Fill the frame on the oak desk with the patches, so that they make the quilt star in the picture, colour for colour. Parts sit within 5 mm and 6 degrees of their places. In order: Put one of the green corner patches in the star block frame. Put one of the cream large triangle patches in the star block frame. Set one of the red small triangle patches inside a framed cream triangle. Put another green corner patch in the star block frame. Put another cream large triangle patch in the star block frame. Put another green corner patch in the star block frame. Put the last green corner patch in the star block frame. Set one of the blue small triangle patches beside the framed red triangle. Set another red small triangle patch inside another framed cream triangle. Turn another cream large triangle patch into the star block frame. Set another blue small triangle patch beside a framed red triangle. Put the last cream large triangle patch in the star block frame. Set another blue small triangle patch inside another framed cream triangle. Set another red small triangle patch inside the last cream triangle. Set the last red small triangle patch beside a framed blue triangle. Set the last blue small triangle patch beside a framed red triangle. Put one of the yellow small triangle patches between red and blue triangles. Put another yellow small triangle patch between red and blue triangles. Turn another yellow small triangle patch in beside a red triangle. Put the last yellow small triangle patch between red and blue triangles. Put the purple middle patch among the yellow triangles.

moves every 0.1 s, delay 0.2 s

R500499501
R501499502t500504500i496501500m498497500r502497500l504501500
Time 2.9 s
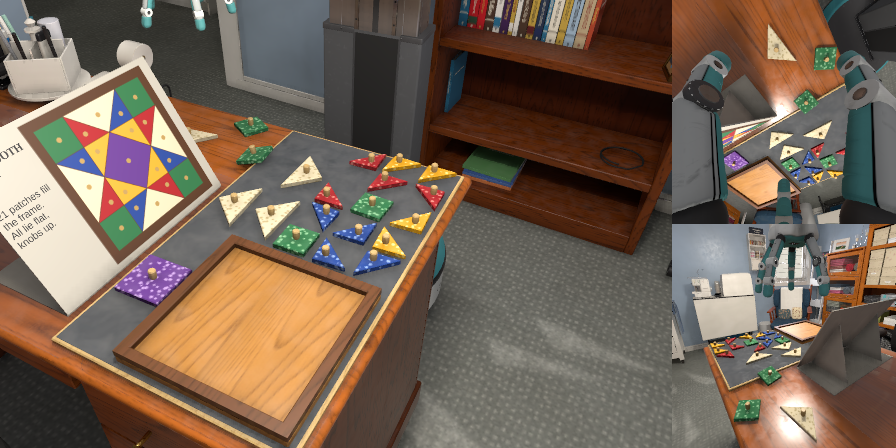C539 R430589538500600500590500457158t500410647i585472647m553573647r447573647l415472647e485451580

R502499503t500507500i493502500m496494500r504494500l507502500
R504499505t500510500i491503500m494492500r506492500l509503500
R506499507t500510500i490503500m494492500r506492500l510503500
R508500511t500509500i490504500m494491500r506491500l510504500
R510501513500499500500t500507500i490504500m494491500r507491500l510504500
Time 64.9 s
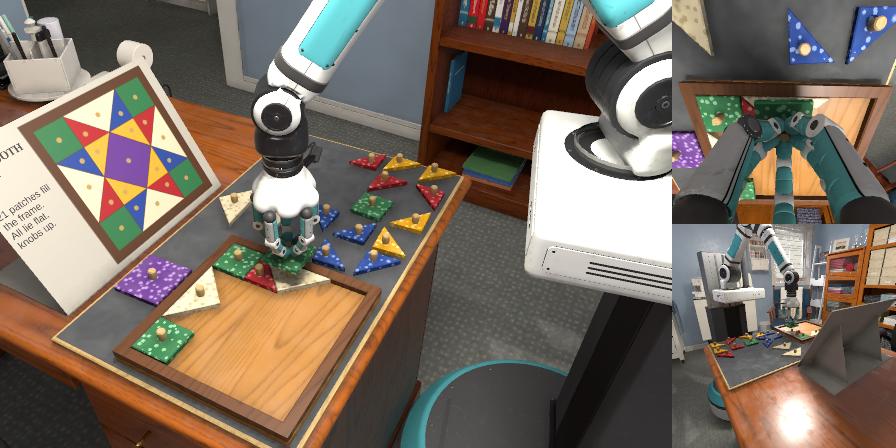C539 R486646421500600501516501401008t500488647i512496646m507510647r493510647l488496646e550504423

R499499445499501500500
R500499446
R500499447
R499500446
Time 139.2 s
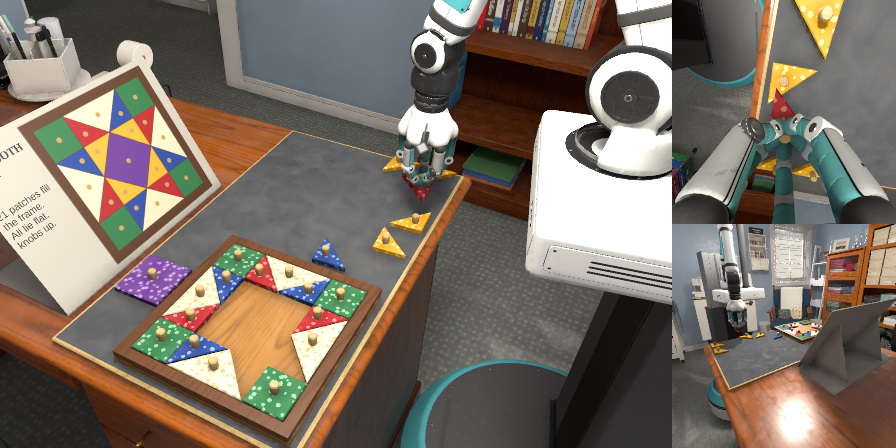C539 R545646471500600501463499593009t500490647i511497647m508511647r492511647l489497646e579492443

R469500457
R469500458
R470500458
R470500457
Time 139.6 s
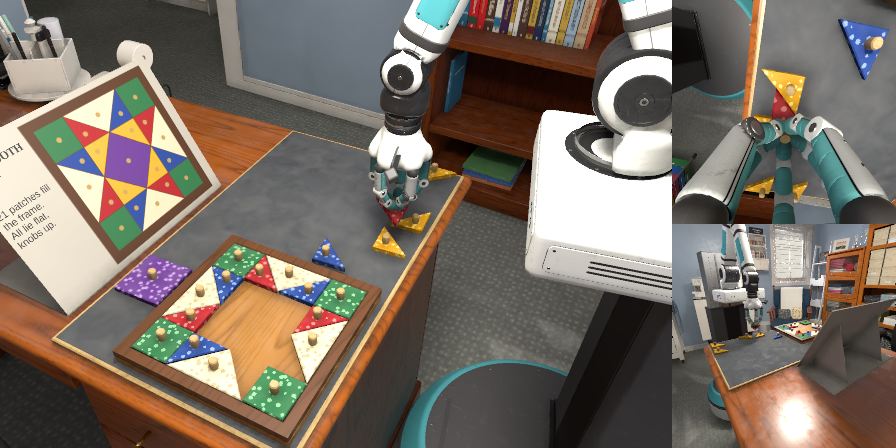C539 R531646452501600501463499593009t500490647i511497647m508511647r492511647l489497646e573492435

R469500457
R469500458
R469500458
R470500458
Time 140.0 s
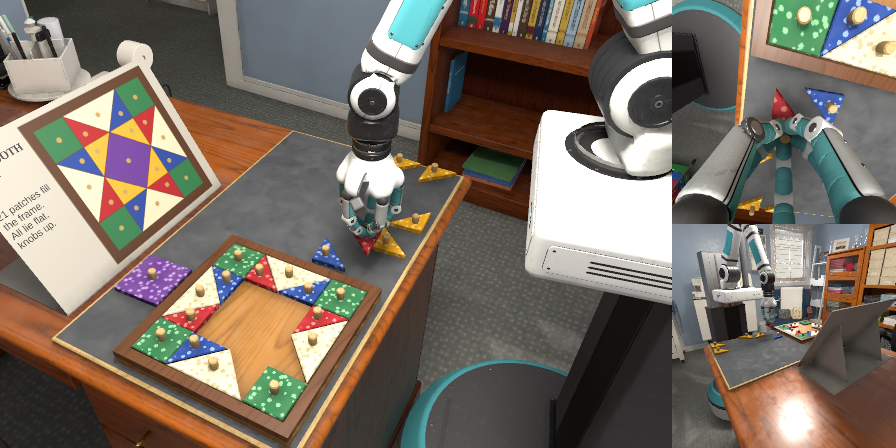C539 R517646433500600501463499593009t500490647i511497647m508511647r492511647l489497646e566494427

R469500458
R469500458r513485488
R470500458
R470499458
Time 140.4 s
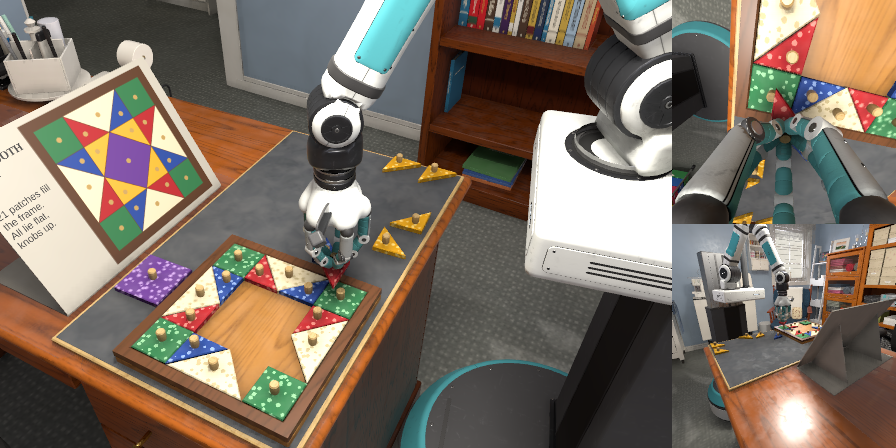C539 R503646415500600501463499593009t500490647i511497647m508511647r492511647l489497646e559498418

R470499458
R470500459499501500500
R470500459
R472502461
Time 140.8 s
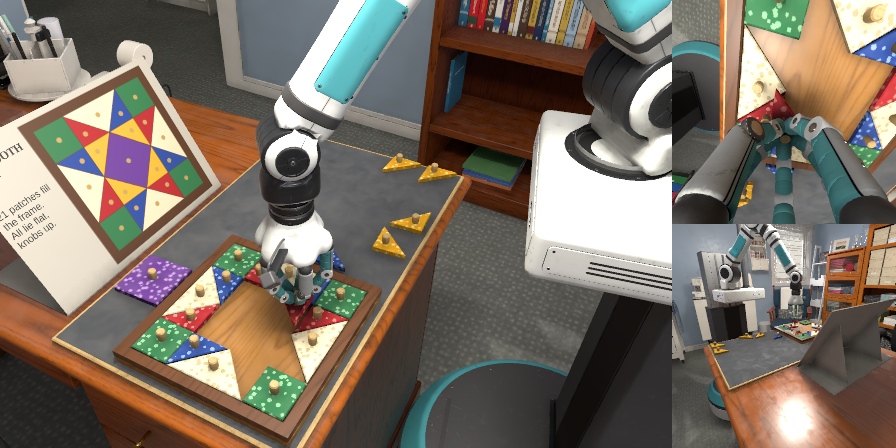C539 R489646396500600501463499593009t500490647i511497647m508511647r492511647l489497646e551504410

R478509469
R484515478
R492514488
R498511497
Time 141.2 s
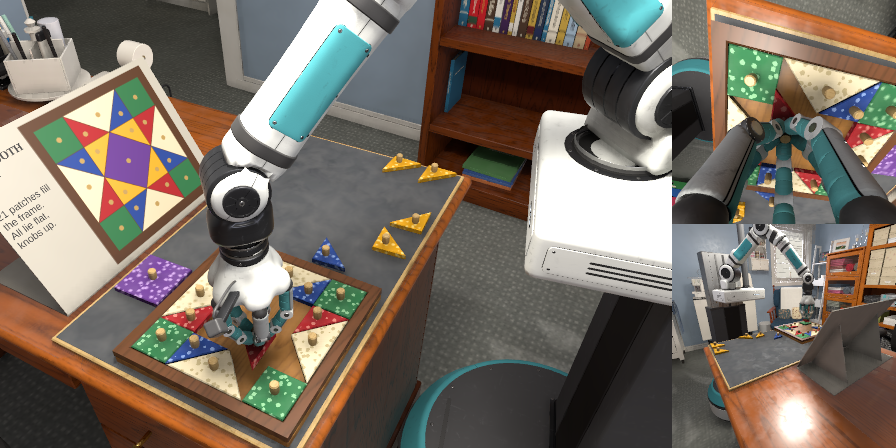C539 R476648379501600501464500593009t500490647i511497647m508511647r492511647l489497646e544513401

hold
R502501501m487484487r514485488l516506489
hold
hold
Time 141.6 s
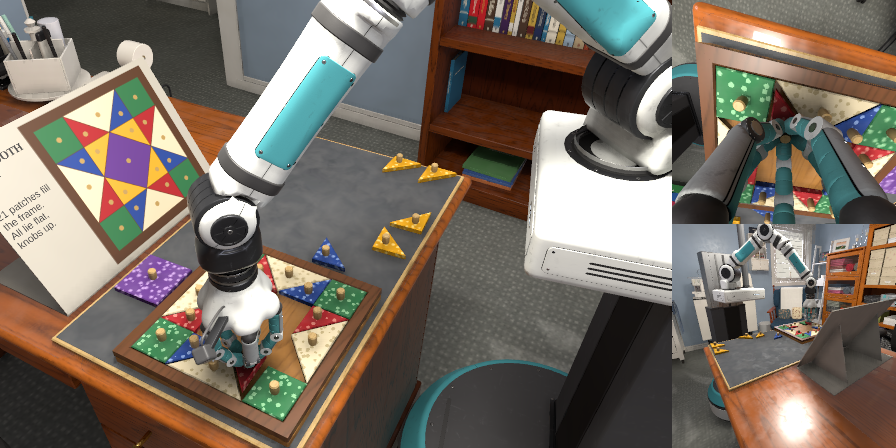C539 R474654376501600500464500593009t500490647i511497647m508511647r492511647l489497646e541517399

hold
hold
R501498501
hold
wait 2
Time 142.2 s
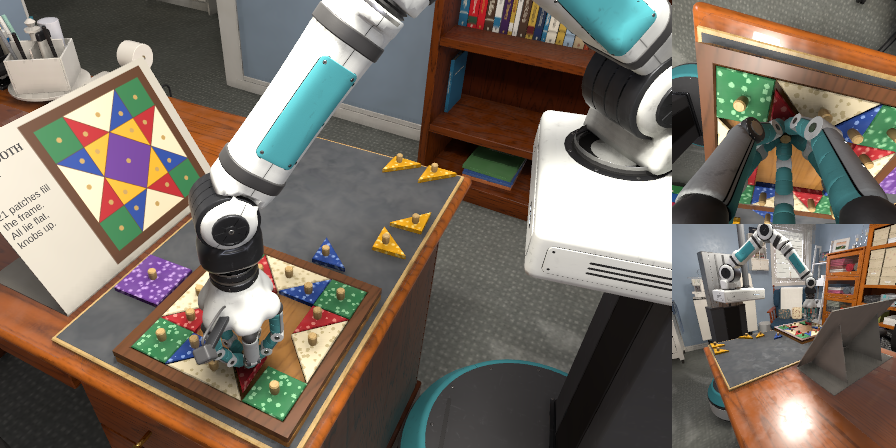C539 R474654376501600500464500593009t500490647i511497647m508511647r492511647l489497646e541517399

R502499501500501501500
R502500500500502501500
R502500499500503500500
R502501499500503500500
R502504500
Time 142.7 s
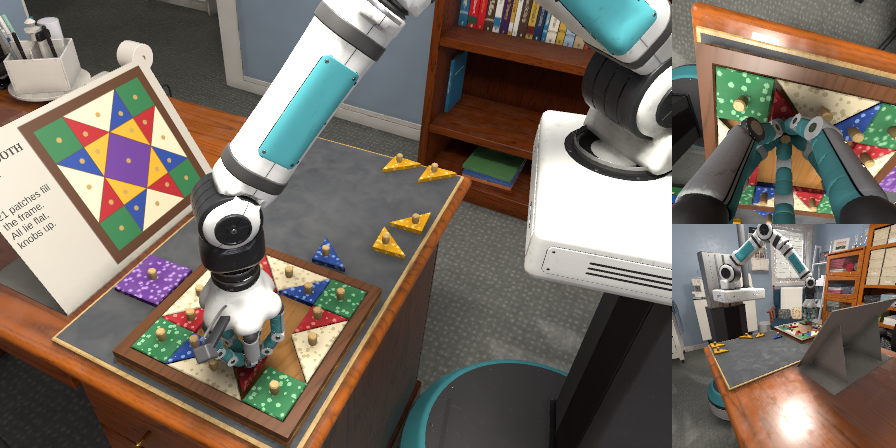C539 R474654376500600500465500594009t500490647i511497647m508511647r492511647l489497646e541517399

R501506501
R501506500
R501505499t500511494i485505490m489487490r511489491l512505492
R500504498t500504498i495502497m496496497r504496497l504502497
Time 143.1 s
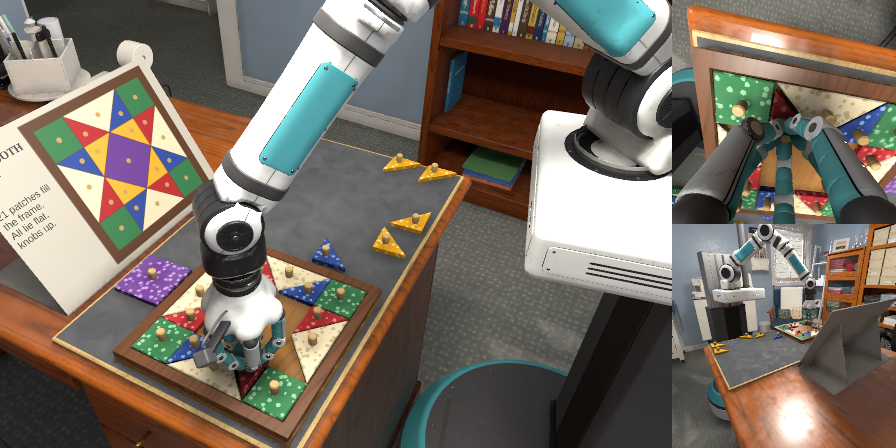C539 R474656375500600500468500595009t500490647i511497647m508511647r492511647l489497646e540518399

R500502497t500499500i501500500m501500500r499500500l499500500
R500501498
Rt500499500m501500500r500500499
Rt500499500i501499500r500501500l499500500
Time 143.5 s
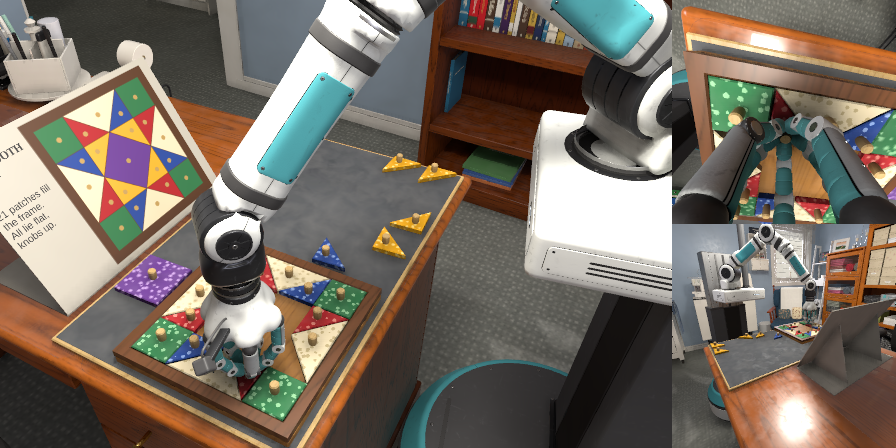C539 R474658374500600500468500595011t500490648i512497648m509512648r491512647l488497646e539520398

Rt500497499i503499499m501502499r499503499l497499499
Rt500492499i507497499m503505499r497506499l493497499
Ri505497499m503506499r497505499l494497500
Rt500496500i503498500m502503500r498502500l496498501
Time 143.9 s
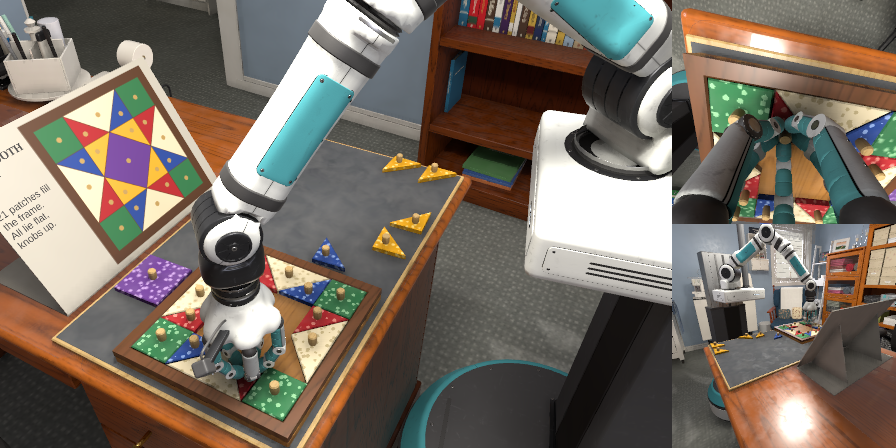C539 R474658374500600500468500595015t500487647i514496647m510513647r490514647l486496646e539520398

R501498501t500498500i501499500
R501492501t500497500i503499500m501501500r499502500l497499500
R502486502r499501500l498499500
R506480512500495500500r500501500
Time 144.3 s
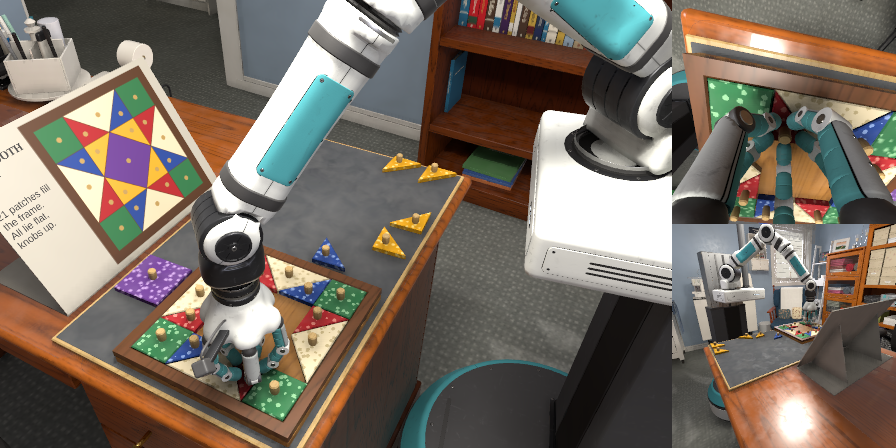C539 R474658374500600500468500595025t500481647i518494646m512517647r487517646l481494647e539520398

R511477524500490500500
R515484536500487500500
R519494544500485499500
R520499547500484499500
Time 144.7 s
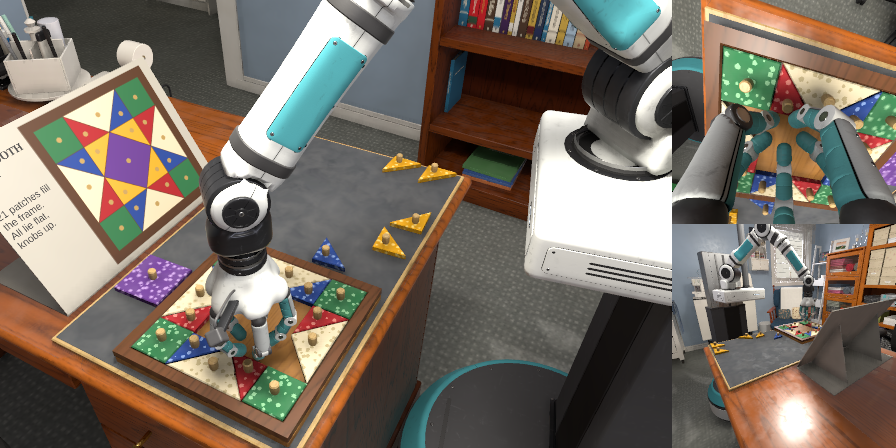C539 R477650381499600500458500591028t500478647i521493646m513518647r487518646l479493646e543514401

R520499548500484500500
R520499548500484500500
R520499547501484500500
R520499547501484500500
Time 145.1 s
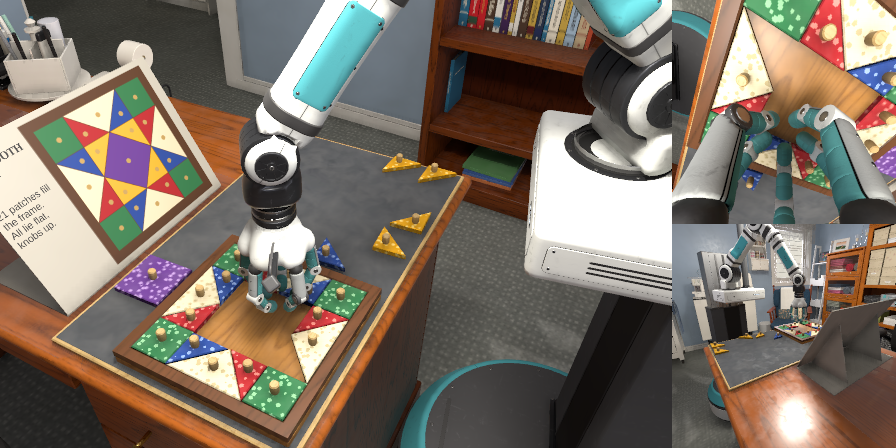C539 R485649402500600499437500578028t500478647i521493646m513518647r487518646l479493646e548507411

R521499548501485500500
R520499547500485500500
R519499545500485500500
R517500539501487500500
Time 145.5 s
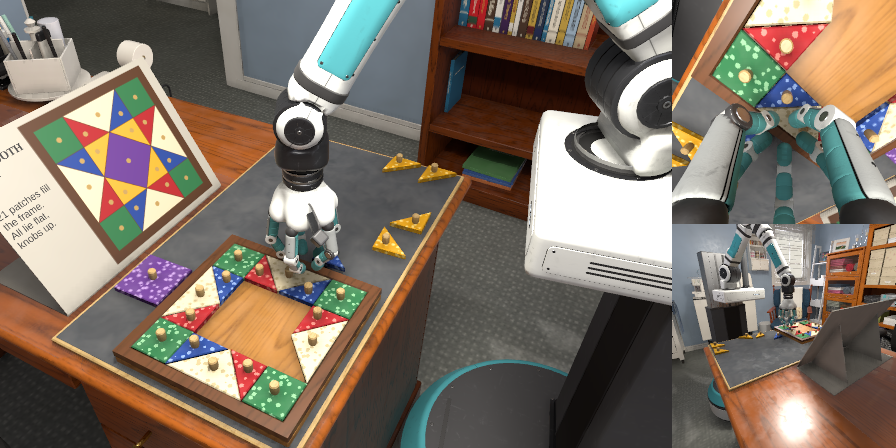C539 R494649423500600500421500561028t500478647i521493646m513518647r487518646l479493646e552503421

R514501531501489500500
R508504520501492500500
R504506510501496500500
R502504503
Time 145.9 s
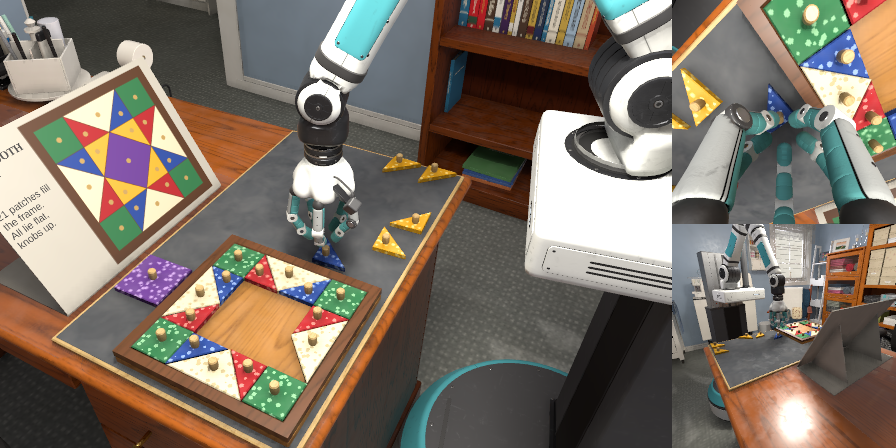C539 R500650439500600500411500545028t500478647i521493646m513518647r487518646l479493646e555501430

R502501501500499500500
hold
hold
R501509500
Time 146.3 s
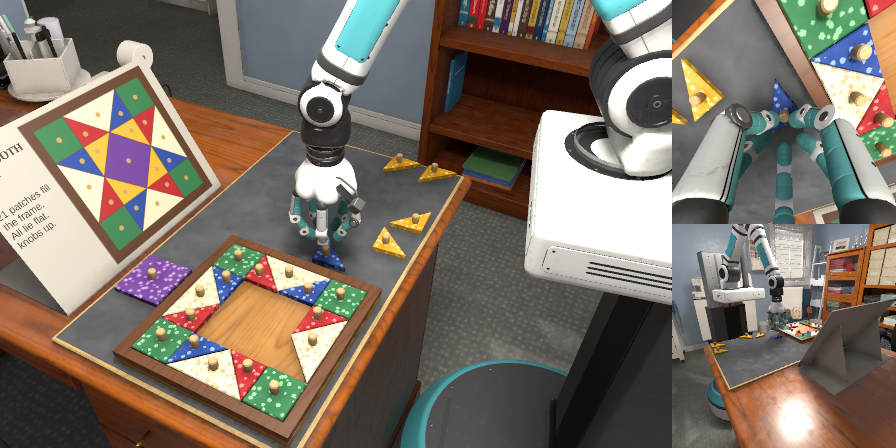C539 R501652440500600500409500542028t500478647i521493646m513518647r487518646l479493646e554502431

R501518500t500502500i499500500m499499500r500499500l501501500
R501520500t500505500i496501500m497496500r502496500l504502500
R501517501t500505500
R501511501t500505500i495502500m497496500r503496500l504501500
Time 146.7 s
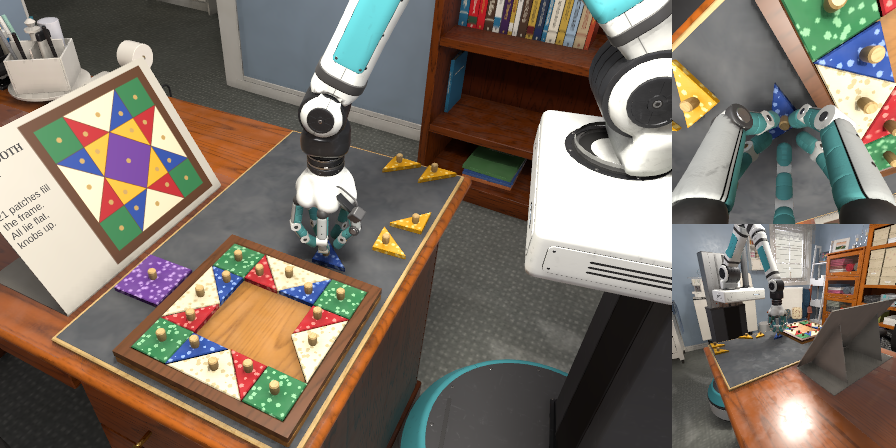C539 R501657440500600500409500542027t500479647i520493646m513518647r487518646l480493646e551505431

R501505501t500505500i495502500m497496500r503496500l505501500
Rt500505500i495502500m497496500r503496500
Rt500505500i495502500m497495500r503496500l505502500
R501499500t500505500i495502500m497495500r503496500l505502500
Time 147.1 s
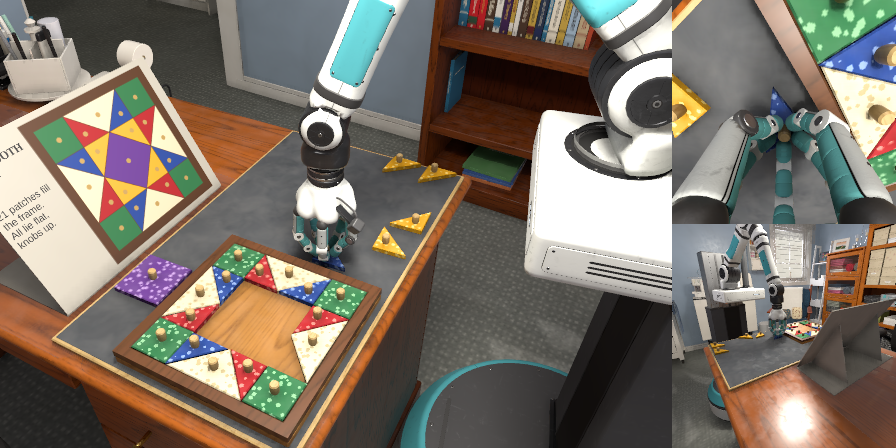C539 R501662440500600500409500542016t500485647i515495647m509513647r490513647l484495647e547508432

Rt500501499i497501500m500499499r501499500l505502500
Rt500503499i497501499m498497498r502498499l502501499
Rt500508495i491503494m494491493r506492494l508503494
R501496501t500512493i484505490m489485490r510486490l514504490
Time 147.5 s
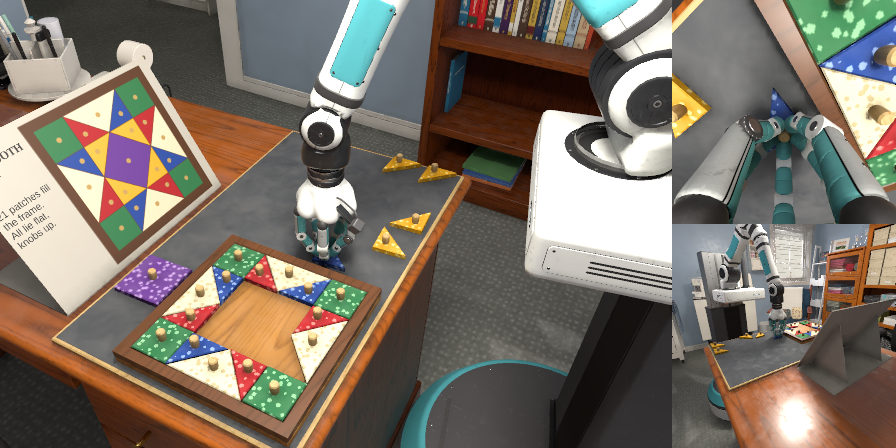C539 R501661440500600500409500542012t500487648i513496648m509512648r491512648l488496648e547508432

R501490501t500514491i481506487m487482487r512483487l518505488
R501480497m488483488r512484488
R499470492t500513492
R496468481r512485488l517506489
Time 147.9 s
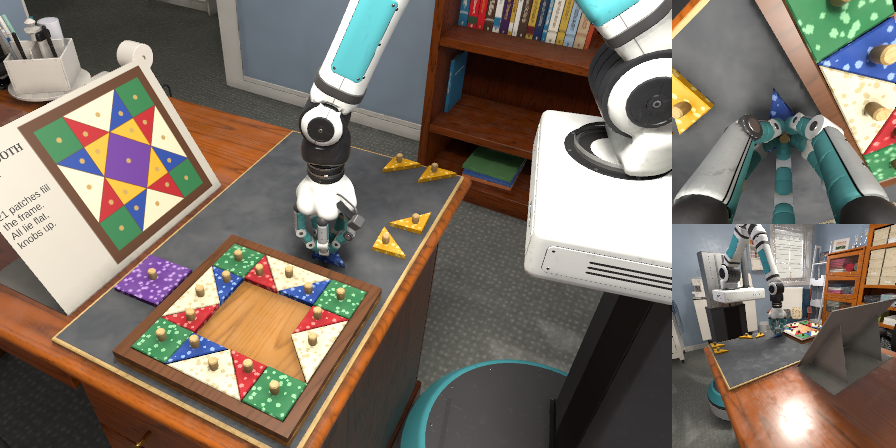C539 R501659440500600500409500542009t500489646i511496647m507510647r492510647l489496646e548507432

R493475467500501499500
R490485457500502499500
R489493453
R489498452499501500500
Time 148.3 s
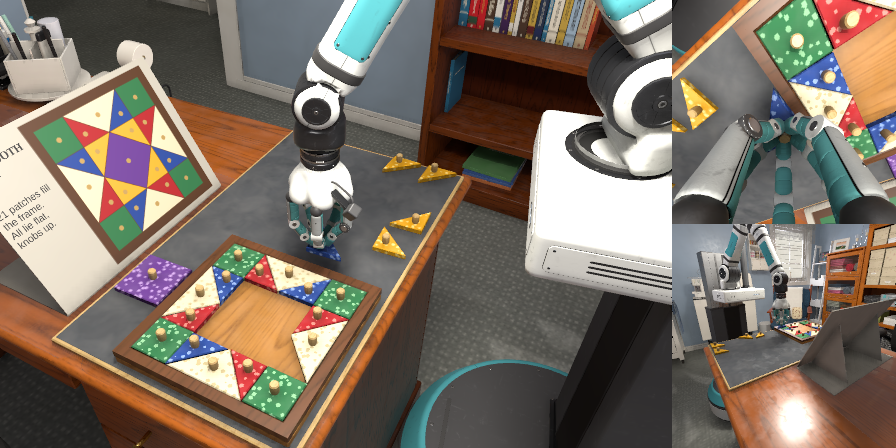C539 R498647429500600501410500543009t500489646i511496646m508510647r492510647l489496646e556500426

R490499452499502500500
R490499453
R489499452499501501500
R490500453499502501500
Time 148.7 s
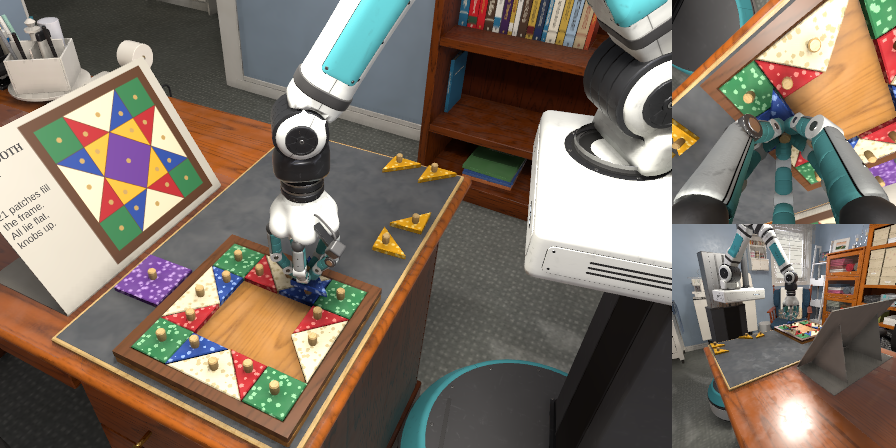C539 R493646407501600501411500545009t500489646i511496646m508510647r492510647l489496646e554502416

R490501454
R491506461500501500500
R494513471
R497515483
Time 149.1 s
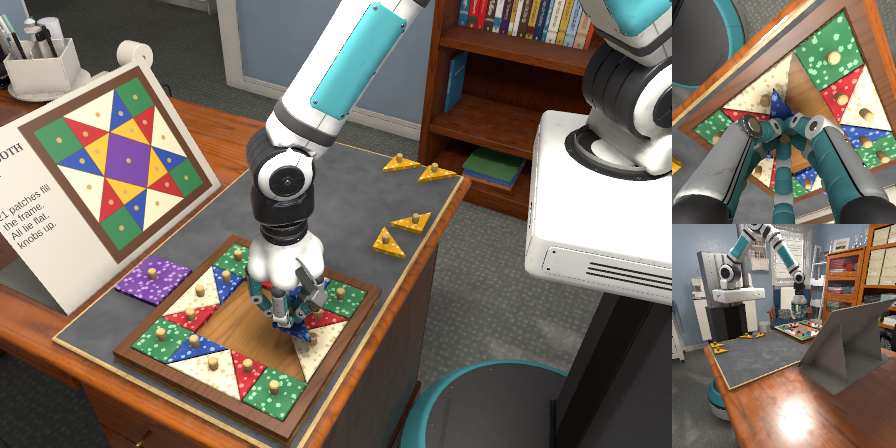C539 R488647386500600501412500547009t500489646i511496646m508510647r492510647l489496646e551505406

R499512493
R501507499
R501503501499500500500
R501500501
